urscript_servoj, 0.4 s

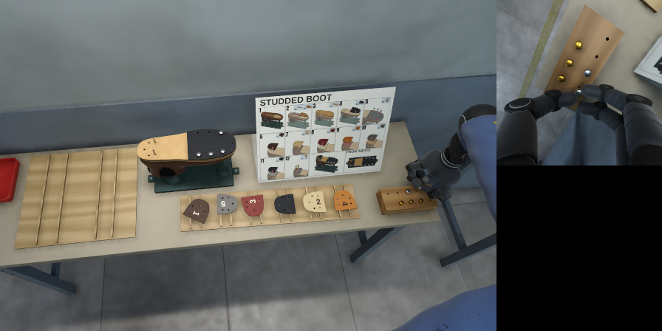R joints 96 77 -120 65 -67 10 54, 601 -941 847, 0 -1 -100, 90 43 0, 3, tips 0 -15 159, 15 13 160, -15 8 159. Torso joints 759. Base. Camera 197 -320 1898, 45 -7 -89, -12 -99 2
servoj([1.6710, 1.3509, -2.0992, 1.1367, -1.1751, 0.1821, 0.9486])
rq_move(250)
set_thumb([0.000, -0.015, 0.159])
set_index([0.015, 0.013, 0.160])
set_middle([-0.015, 0.008, 0.159])
set_torso([0.759])
set_base([0.000, 0.000, 0.0000])

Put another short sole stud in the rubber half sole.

servoj([1.6804, 1.3573, -2.0827, 1.1827, -1.1940, 0.1570, 0.9849])
rq_move(254)
set_thumb([0.000, -0.013, 0.158])
set_index([0.015, 0.009, 0.159])
set_middle([-0.015, 0.009, 0.159])
set_base([0.000, 0.000, -0.0004])
